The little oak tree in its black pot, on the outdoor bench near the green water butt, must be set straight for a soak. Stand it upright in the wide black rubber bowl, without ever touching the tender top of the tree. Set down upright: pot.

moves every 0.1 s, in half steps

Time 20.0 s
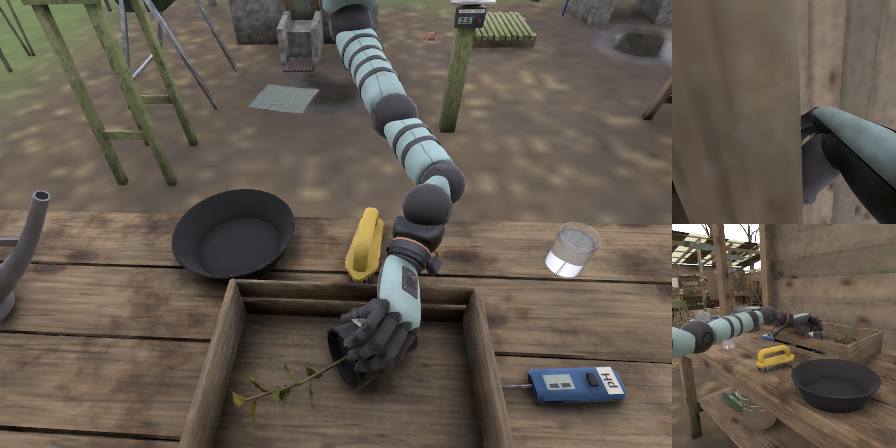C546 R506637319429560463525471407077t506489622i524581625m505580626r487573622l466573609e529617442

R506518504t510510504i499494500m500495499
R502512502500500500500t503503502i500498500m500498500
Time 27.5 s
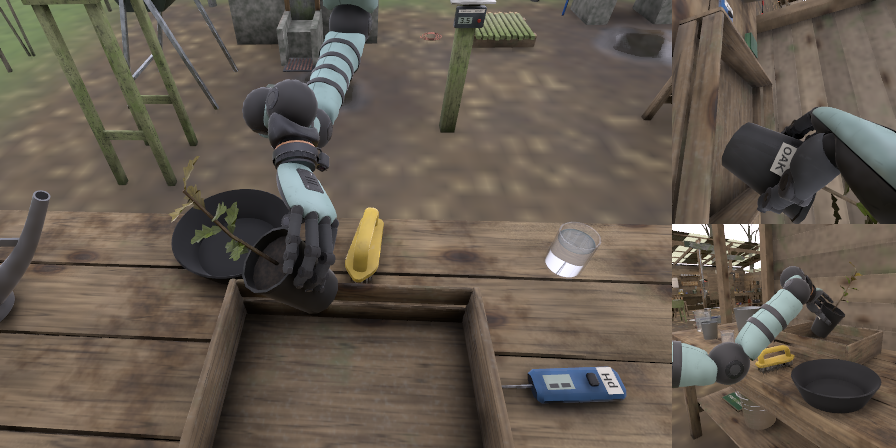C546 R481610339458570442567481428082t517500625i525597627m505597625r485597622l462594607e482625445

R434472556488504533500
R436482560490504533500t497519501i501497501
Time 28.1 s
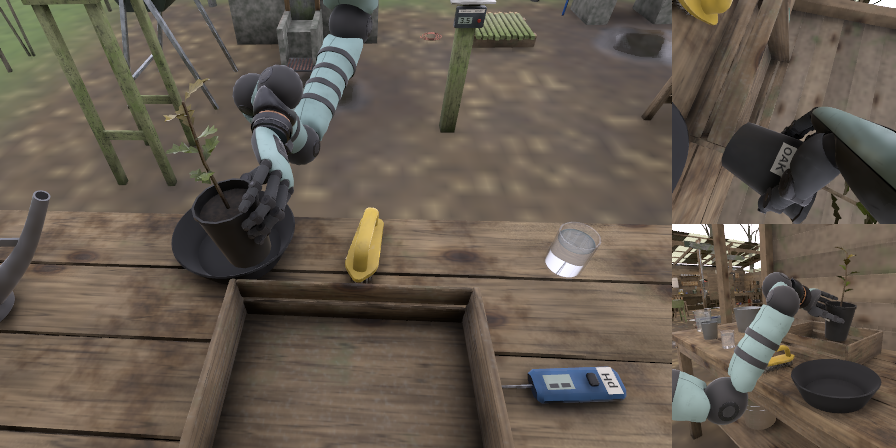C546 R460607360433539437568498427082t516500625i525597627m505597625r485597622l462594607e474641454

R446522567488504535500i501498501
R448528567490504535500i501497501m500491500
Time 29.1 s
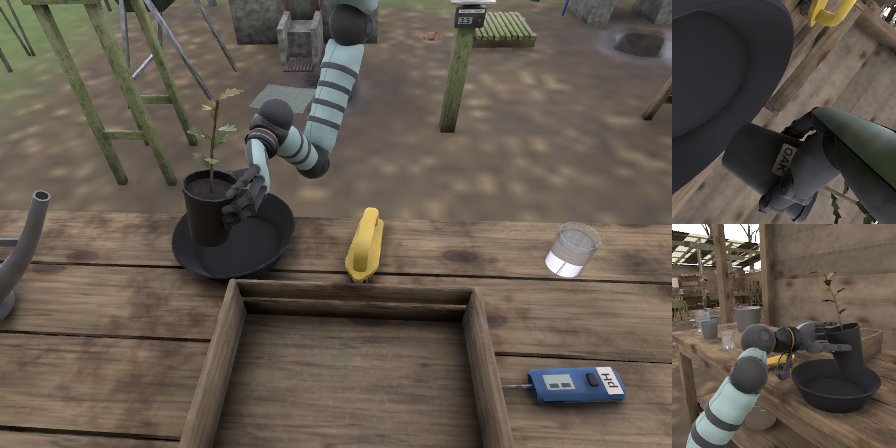C546 R444621381423506437563512423083t515499626i525597627m505597625r485598622l462594607e478674480

Rt498519500i501498500
R500500500i502498501
R502506502502504494500i502498501m500492500
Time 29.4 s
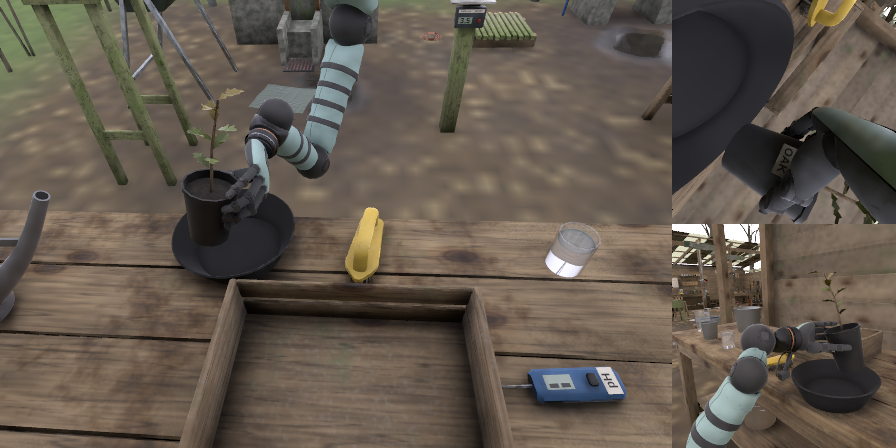C546 R444621381423506437563512423083t515499625i525597627m505597626r485598622l462594607e478674480

R506512506505506488500i502498500
R509518511505508482500i501498501m500491500
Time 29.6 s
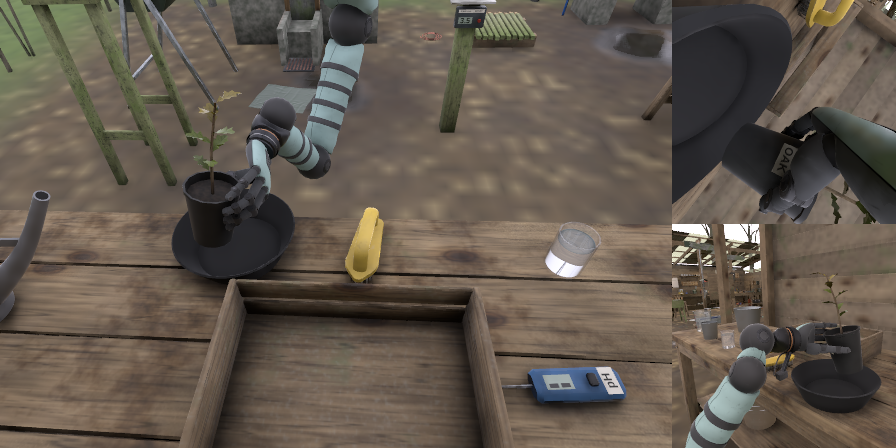C546 R445623382421511439562511422083t515500625i525597627m505597626r485598622l462594607e479675480

R507522512507510480500i502498501
R509526513507510478500i502498500
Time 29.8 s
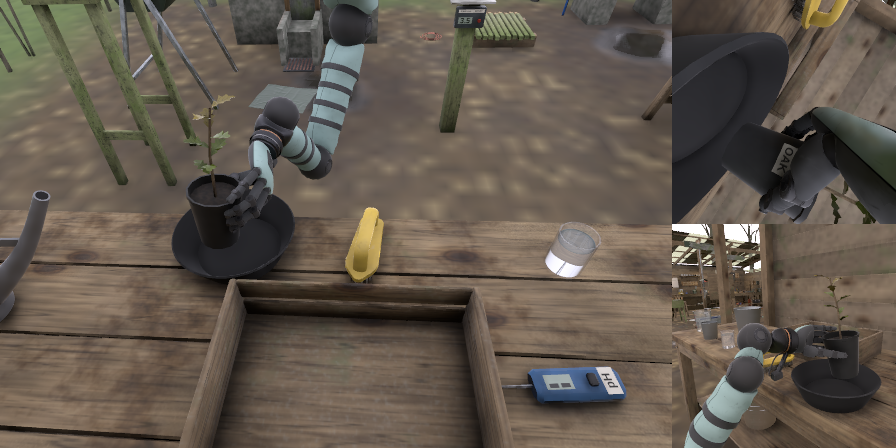C546 R445626384420519442560508420083t515500625i525597627m505597625r485598622l462594607e480675480

R509528511507510480500i502498501
R506538506505506486500t499519501i502498500
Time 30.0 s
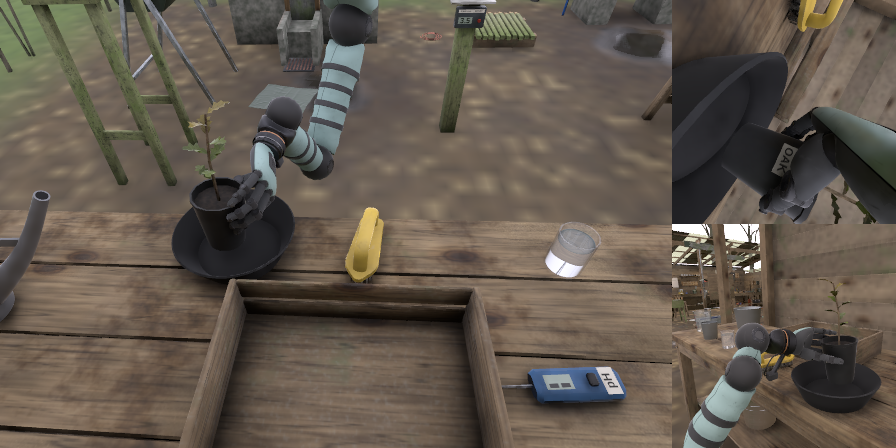C546 R446630385420526446557506418083t515500625i525597627m505597626r485598622l462594607e481676480

R504546502502504494500i502498500
R500542502500502498500i502498501
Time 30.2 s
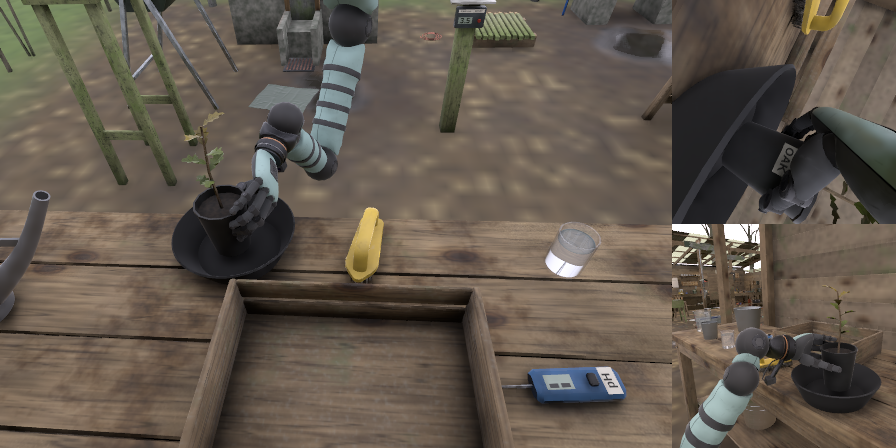C546 R447635385420529447556505417082t516500625i525597627m505597625r485598622l462594607e485678483

R500530502t498519501i502498501
R496512502i502497501
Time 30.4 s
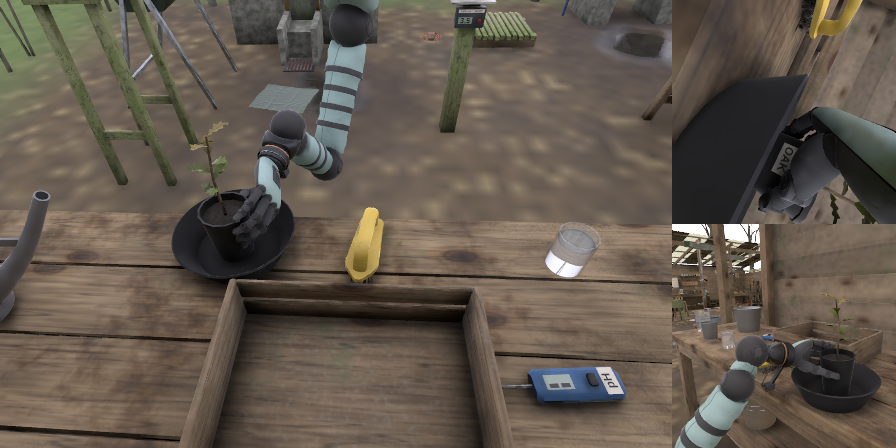C546 R447639386420530447556504417083t516500625i525598627m505597625r485598622l462594607e487681485

Ri502497501
Ri502497501
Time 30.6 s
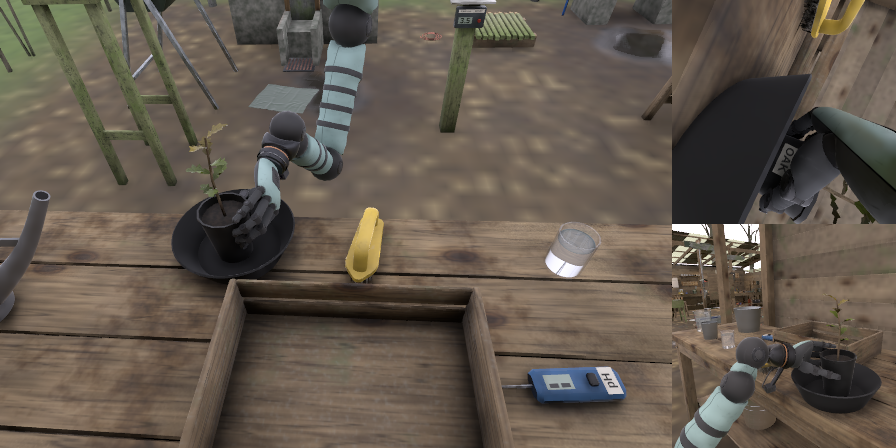C546 R447639386420529447556504417083t515500625i525597627m505597625r485598622l462594607e487681486

Ri502498501
R500498500i502498501r500493501
Ri502498501
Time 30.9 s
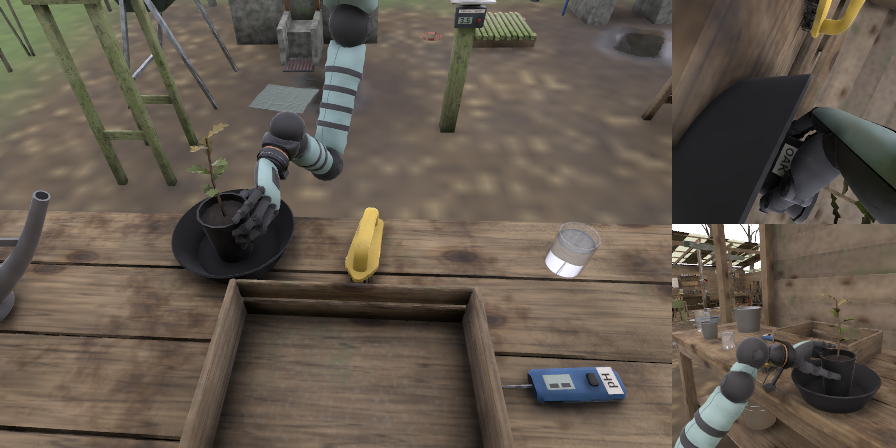C546 R447639386420529448556504417083t515500625i525597627m505597625r485598622l462594607e487681485

Ri502498501
Ri502498501
Ri502498501
Rt500518501i502498501
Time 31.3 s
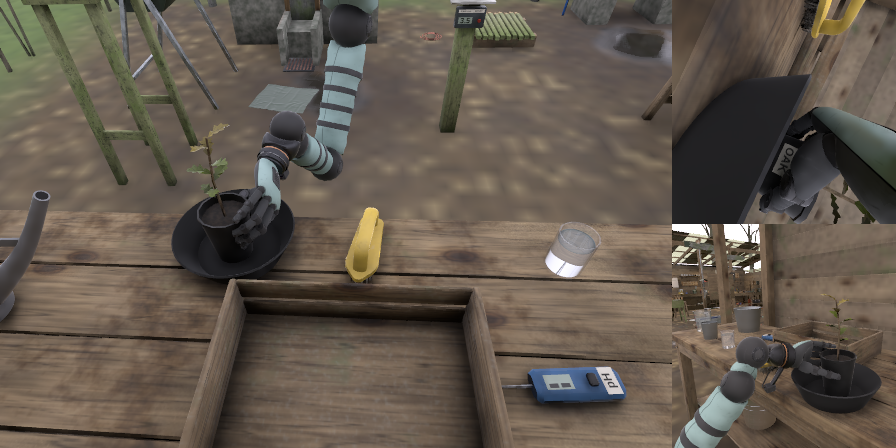C546 R447639386420529448556505417083t515500625i525598627m505597625r485598622l462594607e487681485

Ri502498501
Ri502498501
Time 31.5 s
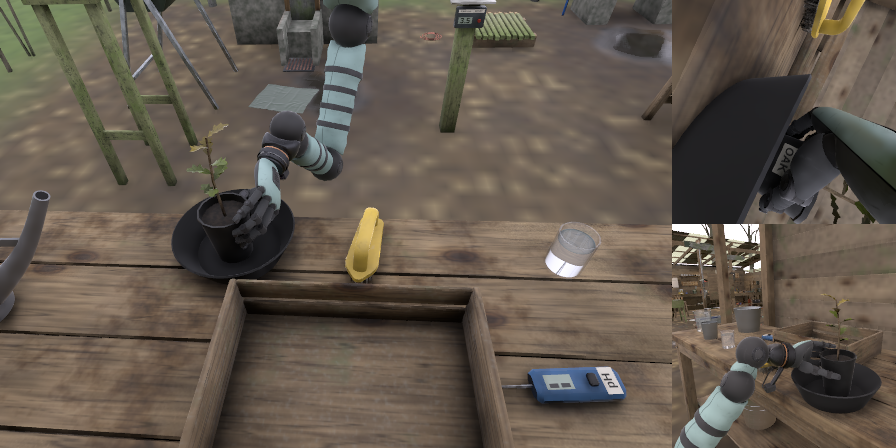C546 R447639386420529448556504417083t515500625i525598627m505597625r485598622l462594607e487681485

Rt499517501i502498501
R500500500t499508501i501499500m500496500r500497501
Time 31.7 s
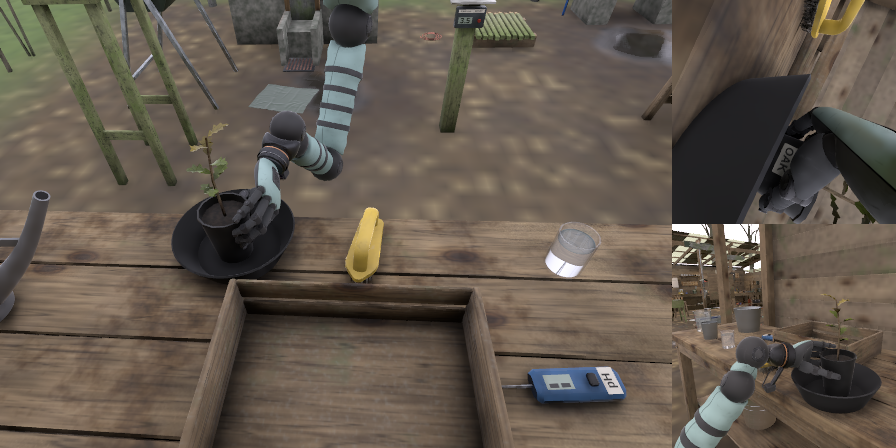C546 R447639386420529448556504417083t515500625i525597627m505597625r485598622l462594607e487681485

Rt499500500i500501500m500500501r500501500
Rt500499500m500501500l500501500
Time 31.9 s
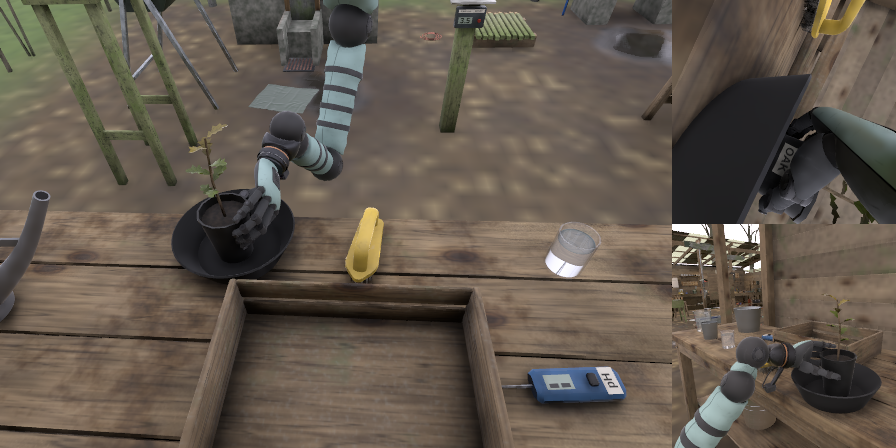C546 R447639385420529447556505417084t515499625i525598627m505598626r485599622l462594607e487681485

Ri500501500
Rt500499500i500501500m500500499r500501500l500501499
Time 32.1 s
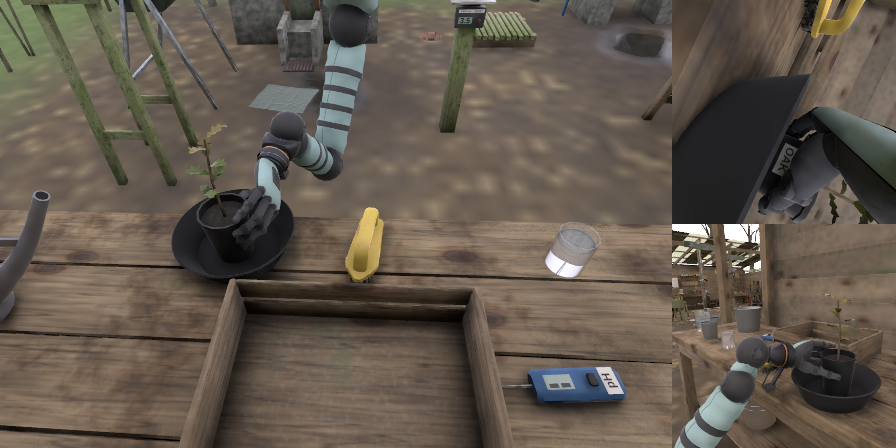C546 R447639385420529447556505417086t515498625i525599626m505599625r484600622l462594607e487681485

Rt500499500i500502499m500501500l500502499
Rt500494499i501505497m500506500r500504500l499505498
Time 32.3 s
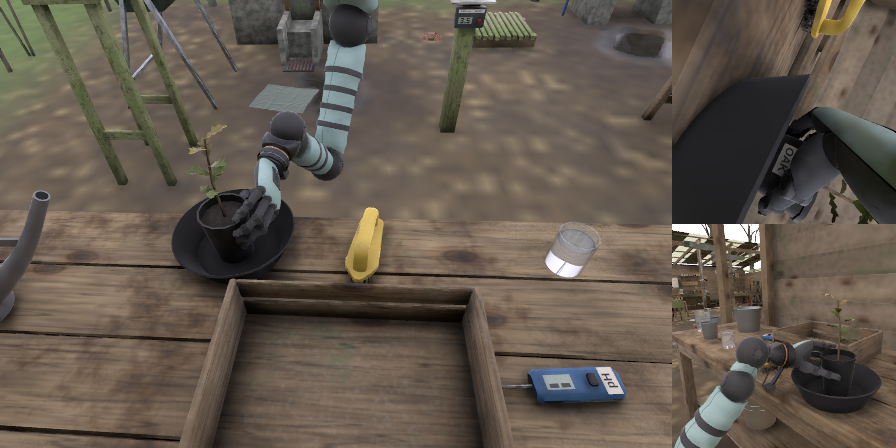C546 R447639385420529447556505417088t515497625i525599626m505601625r484601622l462593608e487681485

Rt500489497i501512495m500512498r499510498l498509495
Rt500486495i502517491m500512496r499512496l497514492
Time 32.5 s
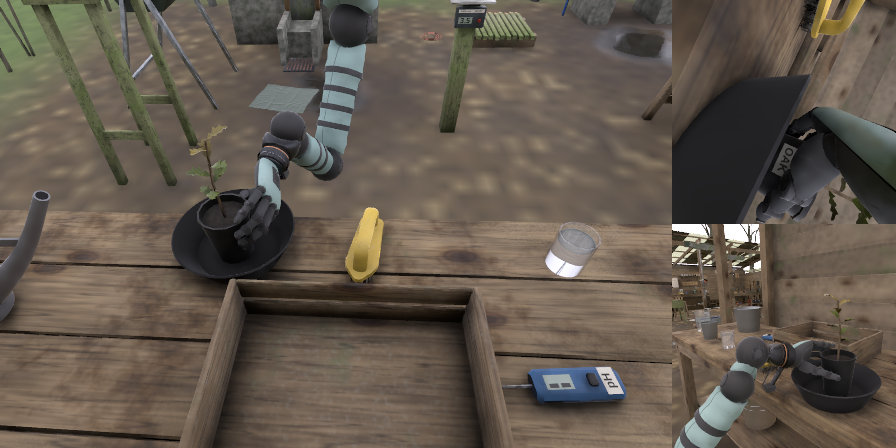C546 R447639386420529447556504417096t515490623i526605625m505609624r484608621l461598605e487681485

Rt500488495i502517489
Ri501508494
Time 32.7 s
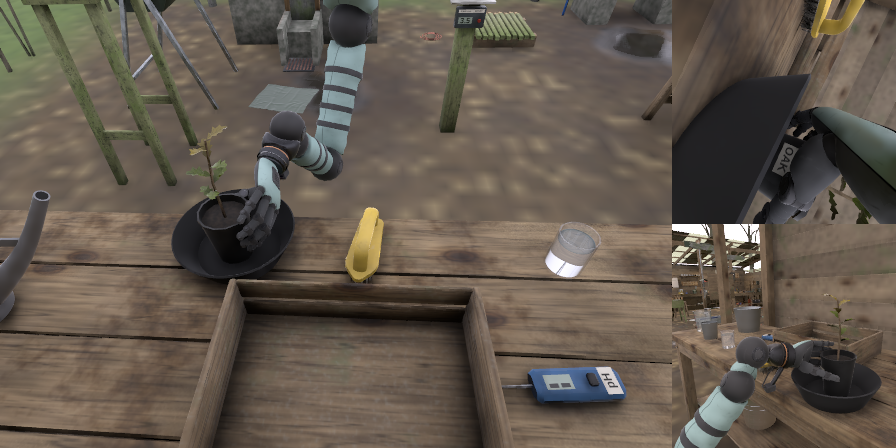C546 R447639386420529447556504417096t515482620i527616617m505613622r483613618l459606601e487681485

Rt500498499i500501500r500500499
R508492506t500496498i500501500m500503498r500503498l499506496
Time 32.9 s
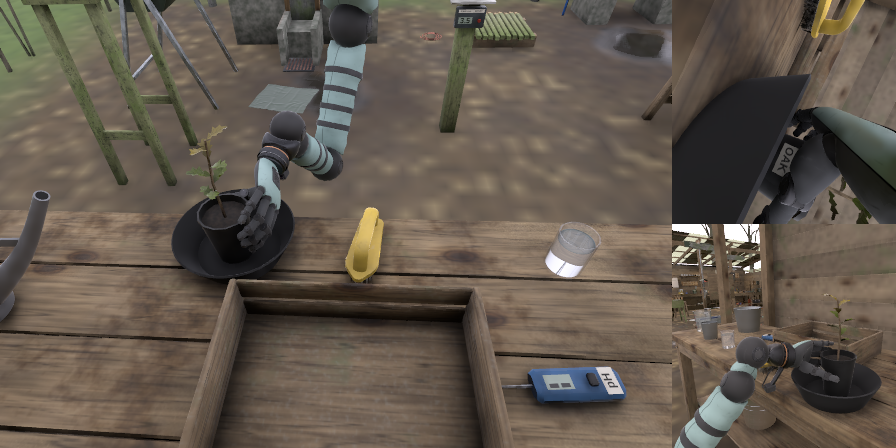C546 R447639386420529448556504417096t515481620i527617618m505614621r483613618l459607600e487681485

R519478515
R533464522496498500500i500500499l499503497
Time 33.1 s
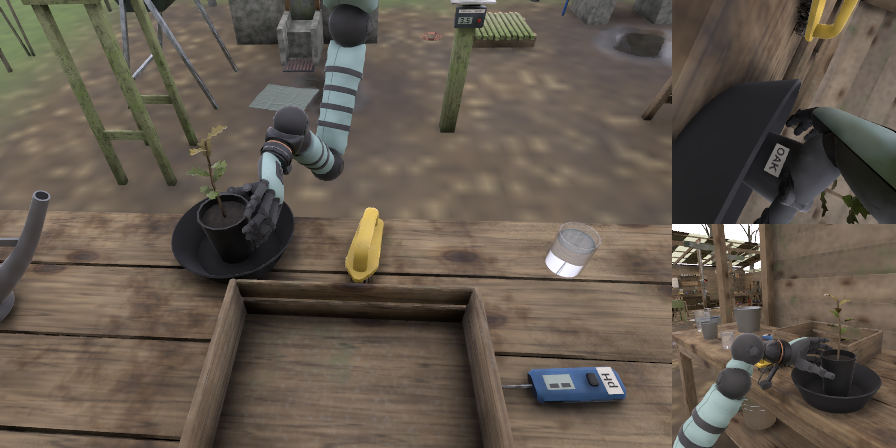C546 R450635388420529447556504417096t515478618i527617617m505616620r483616616l458610598e488681485

R540452527494496502500i500499501l500502498
R546442531494496504500i500498502
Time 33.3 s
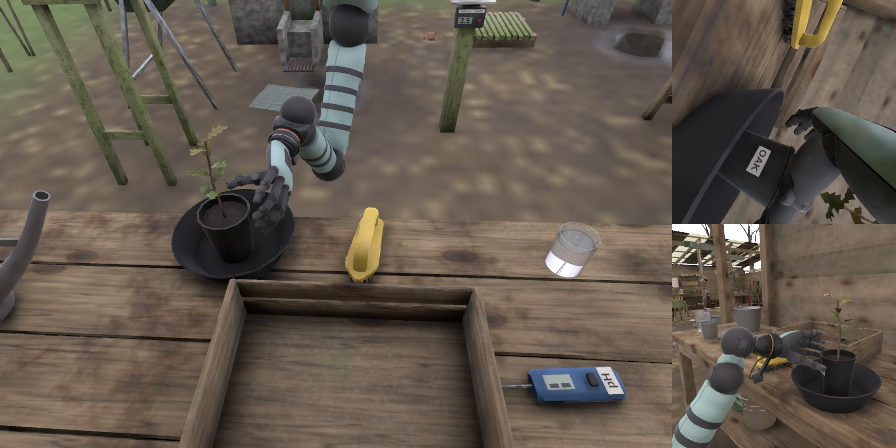C546 R454630391421527445557503418096t515478618i527617618m505616620r483616616l459609599e489680484

R552434535490494503500l499503497
R552434535488494503500
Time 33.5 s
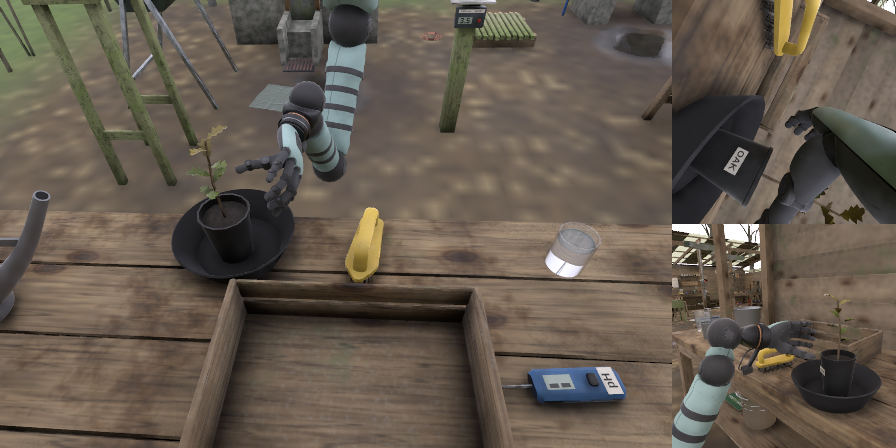C546 R461622395422523442559500419096t515478618i527615619m505616620r483616616l459609599e490680483

R548440533490494501500
R536452526492496501500
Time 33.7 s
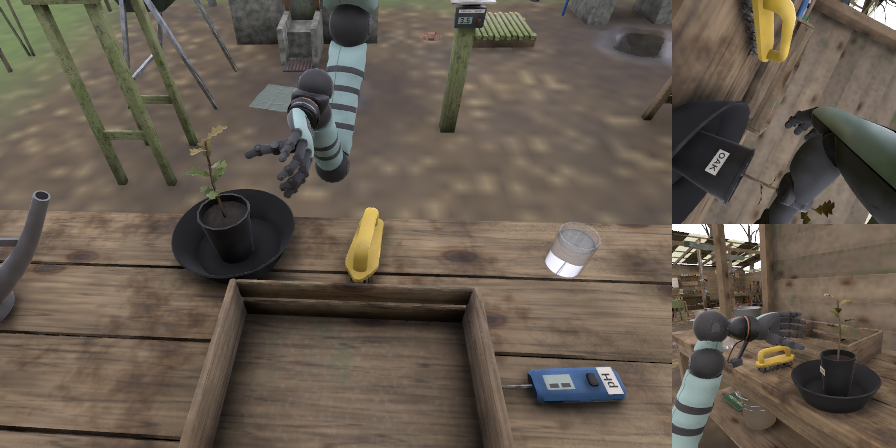C546 R466616398423521440561497421096t515478618i527615619m505616620r483616616l459609598e492679480

R527466518494498502500
R513480511
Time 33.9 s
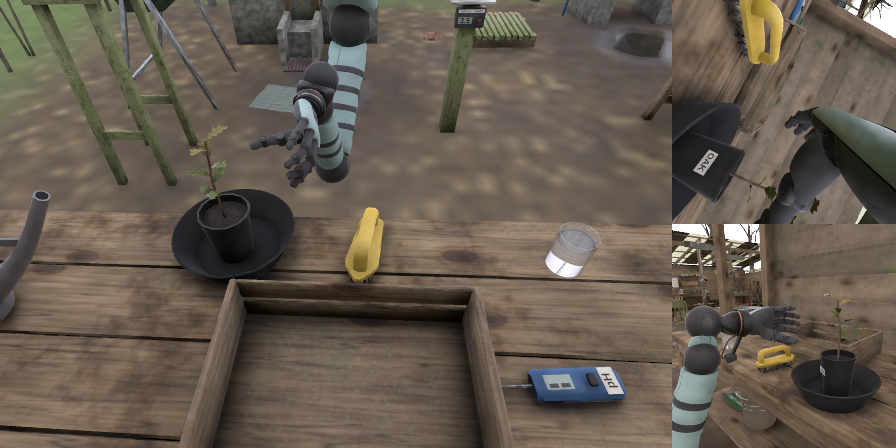C546 R468613400423519439561496421096t515478618i527615619m505616620r483616616l459609598e492678479

hold
hold
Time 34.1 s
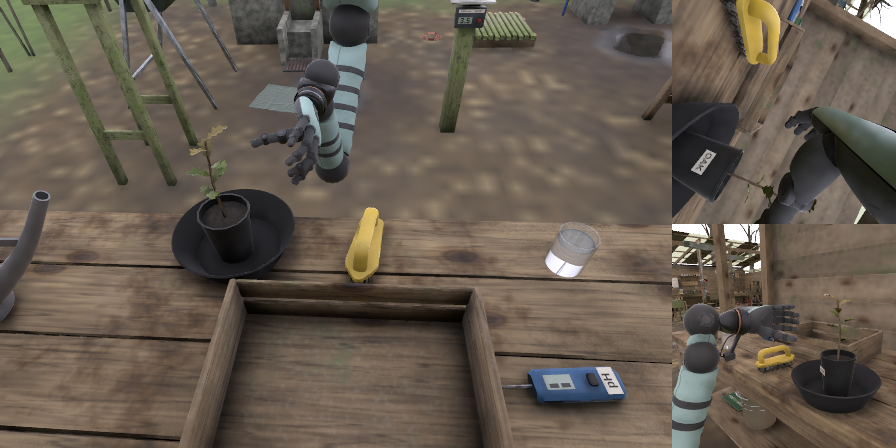C546 R468612400423519439561496421096t515478618i527615619m505616620r483616616l459609598e492677478

hold
hold
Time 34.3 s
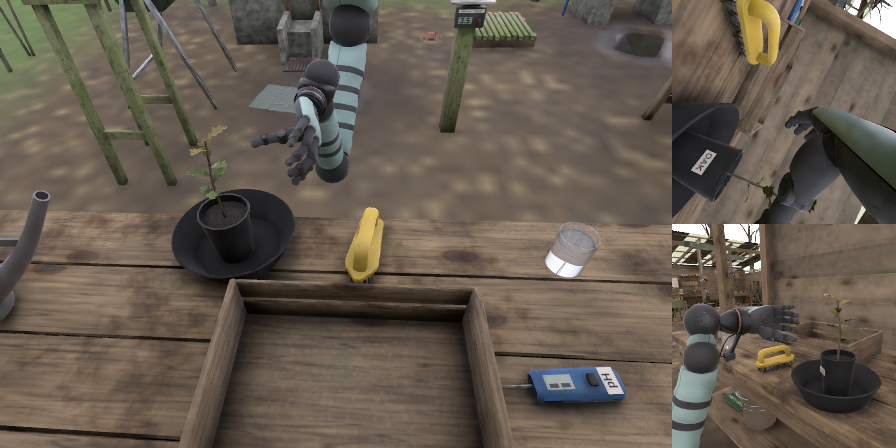C546 R468612400423519439561496421096t515478618i527615619m505616620r483616616l459609598e492677478

hold
hold
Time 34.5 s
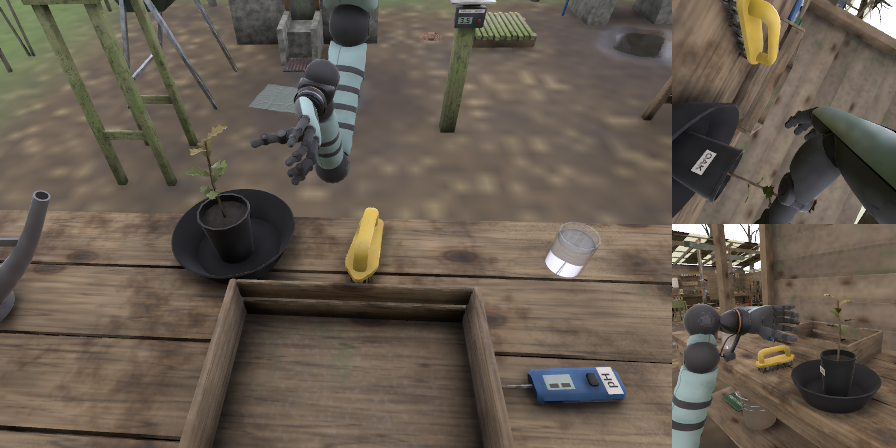C546 R468612400423519439561496421096t515478618i527615619m505616620r483616616l459609598e492677478

hold
hold
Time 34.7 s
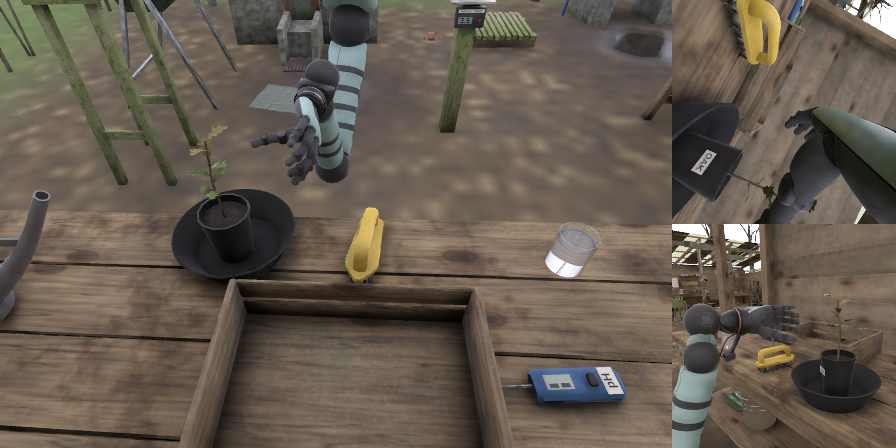C546 R468612400423519439561496421096t515478618i527615619m505616620r483616616l459609598e492677478

done
